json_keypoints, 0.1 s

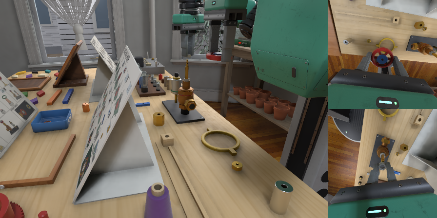R 380 -129 242, -1 0 -100, 85 52 -1, 21. L 382 118 272, -1 0 -100, 0 -100 0, 59. Base. Camera 607 578 344, -18 -90 -40, -98 20 0
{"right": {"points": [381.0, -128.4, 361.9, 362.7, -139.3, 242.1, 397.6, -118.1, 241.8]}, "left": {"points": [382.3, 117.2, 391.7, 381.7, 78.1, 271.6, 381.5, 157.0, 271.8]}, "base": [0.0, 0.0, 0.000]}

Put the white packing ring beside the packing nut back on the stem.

{"right": {"points": [382.0, -127.2, 338.9, 372.7, -132.8, 218.9, 390.1, -122.0, 218.8]}, "left": {"points": [382.8, 117.0, 391.7, 382.1, 82.9, 271.6, 382.0, 151.8, 271.8]}, "base": [0.0, 0.1, 0.000]}
